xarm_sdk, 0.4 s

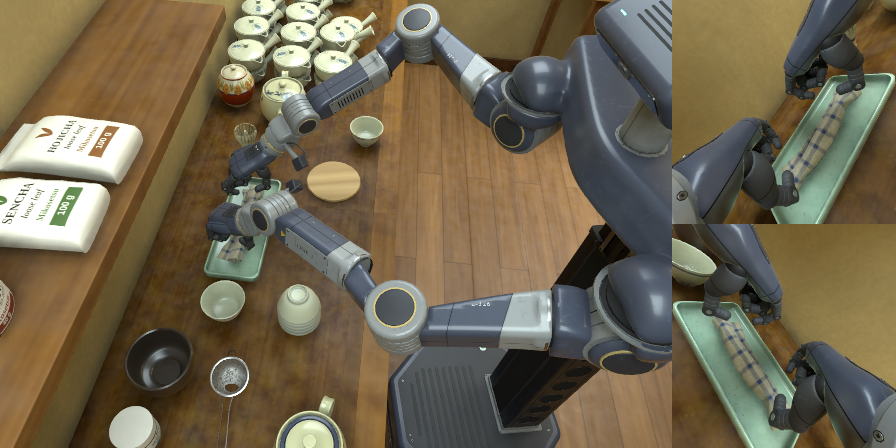R 629 -315 52, 13 0 -99, 96 26 13, 20, tips 17 22 107, 17 72 108, 6 44 74, -10 41 66, -21 39 60. L 655 -188 50, 12 -5 -99, -77 62 -12, 21, tips 17 -22 107, 17 -72 108, 6 -44 74, -10 -40 66, -22 -40 59. Base. Camera 509 486 952, -7 -61 -79, -100 8 3
right.set_servo_cartesian([628.6, -314.6, 52.3, 172.6, 2.0, 105.2])
right.set_gripper_position(179)
right.move_thumb(16.9, 22.4, 106.5)
right.move_index(16.8, 71.7, 107.8)
right.move_middle(5.9, 43.6, 74.3)
right.move_ring(-10.0, 40.6, 66.2)
right.move_little(-21.0, 38.8, 59.8)
left.set_servo_cartesian([655.2, -188.0, 50.4, -173.0, 2.2, -128.7])
left.set_gripper_position(185)
left.move_thumb(16.7, -21.9, 106.6)
left.move_index(16.7, -72.1, 107.7)
left.move_middle(6.2, -43.7, 73.9)
left.move_ring(-9.6, -40.1, 65.6)
left.move_little(-21.6, -39.6, 59.4)
base.move(0.0, 0.0, 0.0)

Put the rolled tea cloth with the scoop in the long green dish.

right.set_servo_cartesian([571.7, -318.5, 123.8, 177.0, 0.1, 105.2])
right.set_gripper_position(181)
right.move_thumb(17.1, 22.2, 107.2)
right.move_index(16.7, 71.5, 107.5)
right.move_middle(5.7, 43.7, 74.7)
right.move_ring(-10.0, 40.7, 66.1)
right.move_little(-20.7, 38.8, 59.9)
left.set_servo_cartesian([604.2, -161.7, 122.8, -176.6, 0.1, -128.7])
left.move_thumb(16.6, -21.7, 106.6)
left.move_index(16.5, -71.8, 107.7)
left.move_middle(6.2, -43.7, 74.1)
left.move_ring(-9.6, -39.4, 64.9)
left.move_little(-21.5, -39.6, 59.4)
base.move(-0.1, 0.1, 0.0)
